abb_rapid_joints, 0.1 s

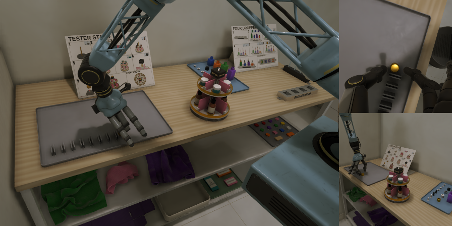R joints -21 56 11 89 -33 50 -131, 705 263 61, -1 -32 -95, -100 -6 3, 41, tips 0 -34 176, 30 124 157, 0 31 178, -30 125 157. Torso joints 584. Camera 40 601 684, 60 -53 -60, -60 -79 10
MoveAbsJ [-21.3,55.7,10.6,89.4,-33.2,50.4,-131.0], vmax, fine, tool0;
g_MoveTo 41.3;
Set_thumb [0.0,-33.6,175.9];
Set_index [30.3,124.5,156.5];
Set_middle [0.0,31.0,177.9];
Set_ring [-30.3,125.0,156.8];
Set_torso [583.7];

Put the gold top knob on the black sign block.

MoveAbsJ [-21.3,55.9,10.5,89.4,-33.2,50.2,-131.0], vmax, fine, tool0;
Set_thumb [0.0,-33.3,176.3];
Set_index [30.3,124.5,156.4];
Set_middle [0.0,31.3,178.0];
Set_ring [-30.3,125.0,156.9];
